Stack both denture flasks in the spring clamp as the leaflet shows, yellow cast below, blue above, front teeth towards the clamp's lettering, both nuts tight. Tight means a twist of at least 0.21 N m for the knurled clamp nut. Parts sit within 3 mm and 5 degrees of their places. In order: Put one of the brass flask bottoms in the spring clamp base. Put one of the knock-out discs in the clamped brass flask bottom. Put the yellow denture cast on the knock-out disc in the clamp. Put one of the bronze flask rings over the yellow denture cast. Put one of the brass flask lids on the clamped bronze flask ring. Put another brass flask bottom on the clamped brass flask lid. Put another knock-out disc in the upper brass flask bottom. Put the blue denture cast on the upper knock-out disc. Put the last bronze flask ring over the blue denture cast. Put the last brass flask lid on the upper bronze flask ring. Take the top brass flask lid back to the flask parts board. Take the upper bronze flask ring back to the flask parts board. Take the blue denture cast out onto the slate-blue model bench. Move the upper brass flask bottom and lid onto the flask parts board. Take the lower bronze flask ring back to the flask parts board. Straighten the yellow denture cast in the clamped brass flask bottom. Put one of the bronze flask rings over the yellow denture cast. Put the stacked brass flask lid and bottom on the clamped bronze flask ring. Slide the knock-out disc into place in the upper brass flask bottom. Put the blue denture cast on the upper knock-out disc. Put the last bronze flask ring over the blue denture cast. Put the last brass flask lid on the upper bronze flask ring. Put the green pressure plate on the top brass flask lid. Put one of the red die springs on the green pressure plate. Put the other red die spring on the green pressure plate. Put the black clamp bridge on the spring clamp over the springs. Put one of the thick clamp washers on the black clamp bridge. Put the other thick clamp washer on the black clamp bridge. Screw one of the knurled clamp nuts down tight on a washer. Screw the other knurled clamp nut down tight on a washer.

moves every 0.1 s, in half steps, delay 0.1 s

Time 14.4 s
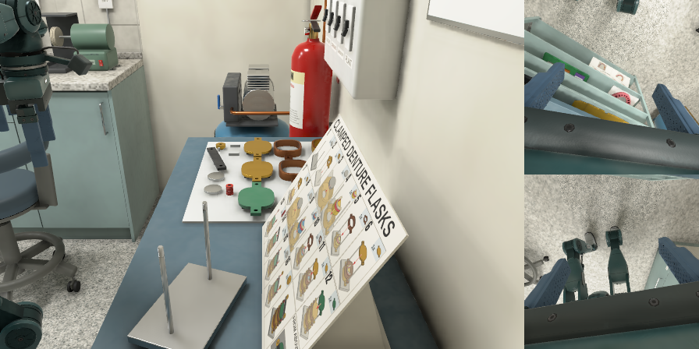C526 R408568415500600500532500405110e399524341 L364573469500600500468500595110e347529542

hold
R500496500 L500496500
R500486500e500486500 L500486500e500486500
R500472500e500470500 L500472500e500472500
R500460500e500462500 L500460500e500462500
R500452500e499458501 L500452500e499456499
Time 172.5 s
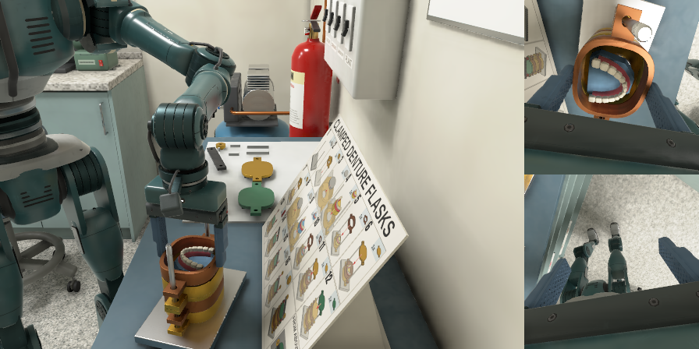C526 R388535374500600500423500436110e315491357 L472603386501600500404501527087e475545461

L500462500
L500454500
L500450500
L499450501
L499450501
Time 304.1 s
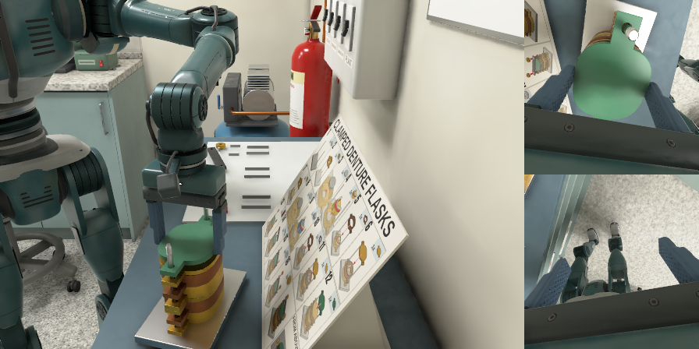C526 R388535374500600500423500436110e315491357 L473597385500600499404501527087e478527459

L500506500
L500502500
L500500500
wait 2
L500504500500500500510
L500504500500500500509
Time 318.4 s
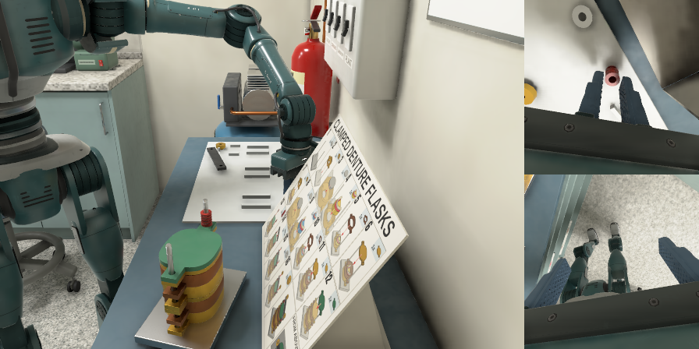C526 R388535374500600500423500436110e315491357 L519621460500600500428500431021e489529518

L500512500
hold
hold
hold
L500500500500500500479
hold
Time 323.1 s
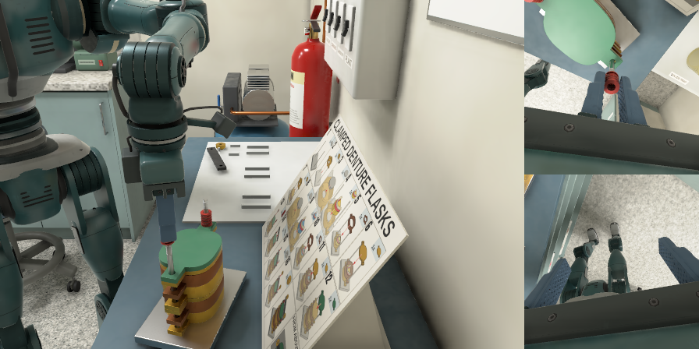C526 R388535374500600500423500436110e315491357 L469582370499600502525503403018e466520444

L499510499
L500512500
L500516500
L503518500
L501518499
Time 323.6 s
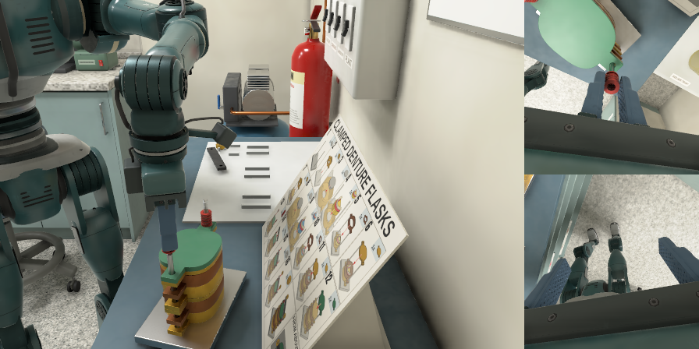C526 R388535374500600500423500436110e315491357 L469585370499600503525503403018e465522444

L500518500
hold
hold
hold
L499514499500500497500
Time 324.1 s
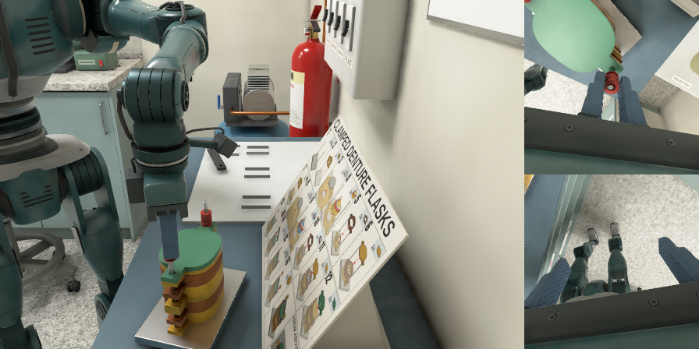C526 R388535374500600500423500436110e315491357 L469588370499600502525503403018e465524443

L497526500500500494500
L499524501500500494500
L500514500
L500512500
L500512500
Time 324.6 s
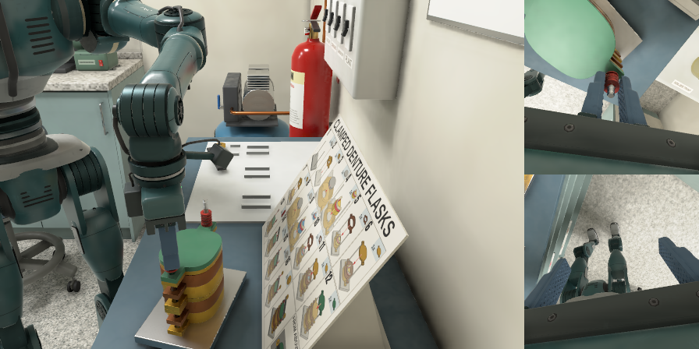C526 R388535374500600500423500436110e315491357 L469593370503600503525502403018e465525443

L500510500
L500506500
hold
hold
L500504500500500500510
L500504500500500500508
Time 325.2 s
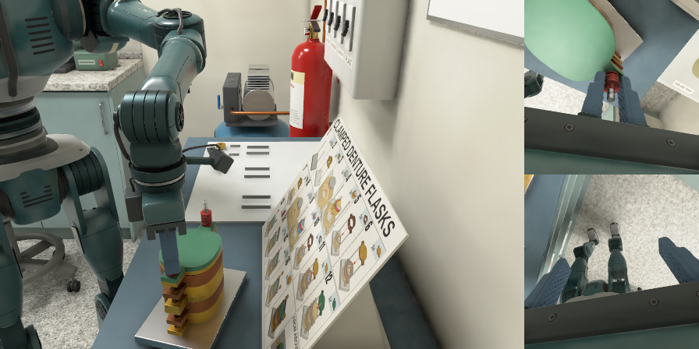C526 R388534374500600500423500436110e315491357 L469595370503600503525502403018e464526443

hold
hold
L500492500
L500480500
L500458500
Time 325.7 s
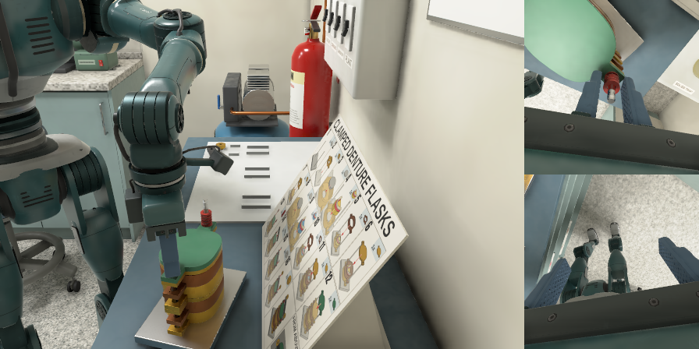C526 R388535374500600500423500436110e315491357 L469595370503600503525502403026e464526443

L498432504500502500500
L499436528500506500500
L502468567500512500500
L502496596500518500500
L502508608500522500500
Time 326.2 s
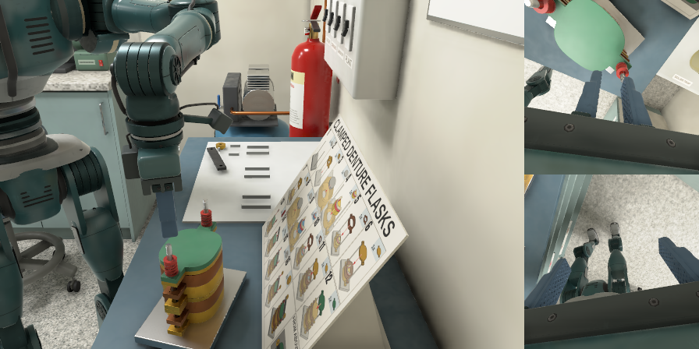C526 R388535374500600500423500436110e315491357 L468582377503600502520501402026e473519451

L500516606501524501500
L500522606501524501500
L500524606501526501500
L500524606501528501500
L500526606500530500500e523500596
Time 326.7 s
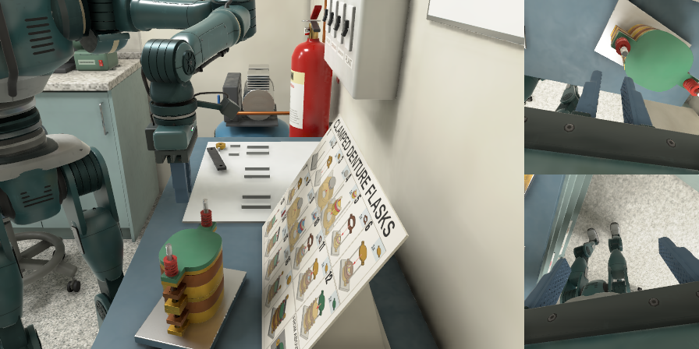C526 R388535374500600500423500436110e315491357 L468586406503600501497501400026e488520477

L500528606500530500500
L500526603501532501500
L500526603501532501500
L500526603501532501500
L500526603500532500500
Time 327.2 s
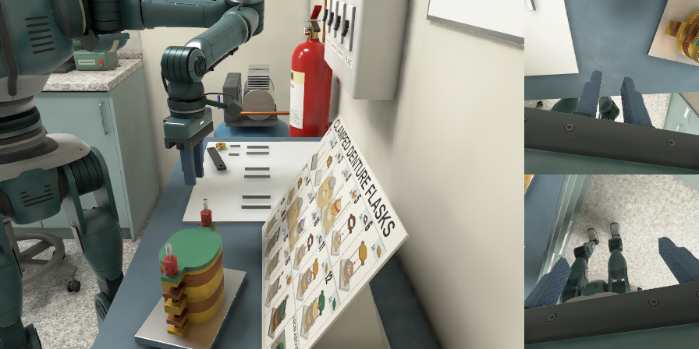C526 R388535374500600500423500436110e315491357 L468592436502600500468501405026e491521505

L500526603500532500500
L499526602501532501500
L499526602501532501500
L500526603500532500500
L500526603501532499500
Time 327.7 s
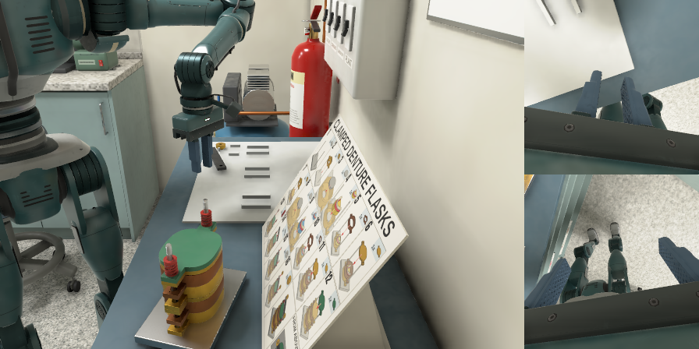C526 R388535374500600500423500436110e315491357 L468600465501600499440500420026e484522535

L502524602501532499500
L500524600500530500500e423484591
L500524600500530500500e416486586
L502524602500530500500
L502524602500528500500
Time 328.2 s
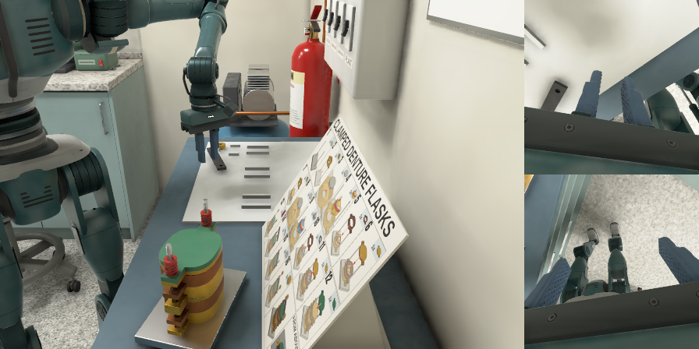C526 R388535374500600500423500436110e315491357 L468606494501600500419500441026e464518561

L500524603501526499500
L502522602501524499500
L502520599500522500500e437464523
L502518593500518500500
L503512577501514499500
